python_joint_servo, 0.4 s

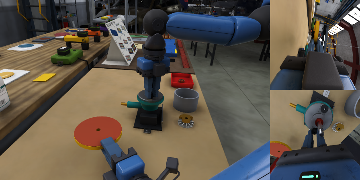R joints -25 17 79 0 -96 -112, 497 -18 127, 0 0 -100, -68 -74 0, 16. L joints 29 9 39 107 -72 -45, 523 230 95, 80 -59 0, 0 0 100, 10. Torso joints 845. Base. Camera 336 523 416, 34 -83 -44, -92 -39 1
right.servo_j([-0.443, 0.294, 1.385, 0.002, -1.675, -1.954])
right.gripper.move(0.016)
left.servo_j([0.508, 0.152, 0.680, 1.870, -1.261, -0.786])
left.gripper.move(0.010)
torso.move(0.845)
base.move(0.000, 0.000, 0.000)

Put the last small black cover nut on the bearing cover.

right.servo_j([-0.444, 0.295, 1.368, 0.002, -1.657, -1.953])
right.gripper.move(0.000)
left.servo_j([0.509, 0.154, 0.675, 1.873, -1.264, -0.789])
left.gripper.move(0.000)
